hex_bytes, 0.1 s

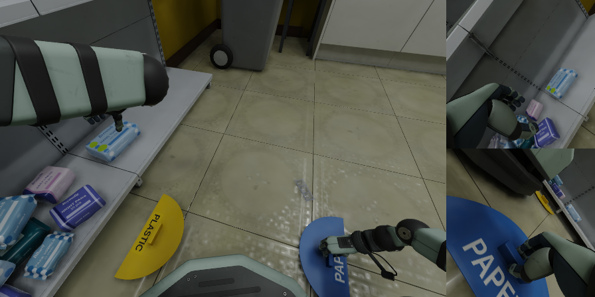R 370 753 176, 1 100 -1, -99 1 14, 11, tips 13 24 104, 17 49 105, 3 48 105, -11 45 103. L -277 304 361, -23 97 11, 85 25 -46, 44, tips 13 -11 104, 17 -67 105, 4 -68 106, -11 -68 102. Base. Head -6 48. Camera 784, 0 74 67, 100 0 0

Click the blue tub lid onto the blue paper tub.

7FC7F279D800800800FFF8008008008008008008008008008008008007E083D87B7E88087FE748800800800800800800800800800800800800800800800800800
